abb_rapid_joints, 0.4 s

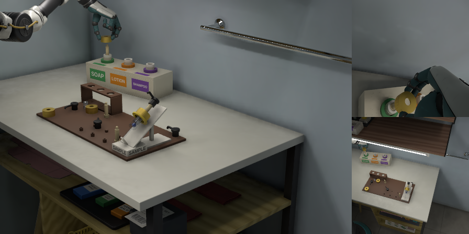R joints 70 9 44 -25 -86 48, 686 -402 983, 0 0 -100, 52 -86 0, 32, tips 15 22 124, 23 69 126, 7 69 125, -10 42 56, -22 42 51. Torso joints 298. Base. Camera -1285 -1287 1469, 89 28 -35, 30 -95 0
MoveAbsJ [69.7,8.5,44.4,-24.7,-85.9,48.3], vmax, fine, tool0;
g_MoveTo 32.1;
Set_thumb [14.6,21.8,124.2];
Set_index [23.4,69.1,125.7];
Set_middle [6.6,68.6,124.8];
Set_ring [-9.7,41.9,56.0];
Set_little [-21.7,41.6,51.4];
Set_torso [297.8];
Set_base [0.0,0.0,0.0];

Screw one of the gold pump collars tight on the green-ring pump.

MoveAbsJ [66.1,9.2,47.1,-23.0,-83.5,50.5], vmax, fine, tool0;
g_MoveTo 17.1;
Set_thumb [15.6,32.0,122.3];
Set_index [22.6,63.4,124.3];
Set_middle [6.5,63.9,123.3];
Set_ring [-9.8,41.8,56.4];
Set_little [-21.3,41.7,51.4];
Set_base [0.0,0.1,0.0];
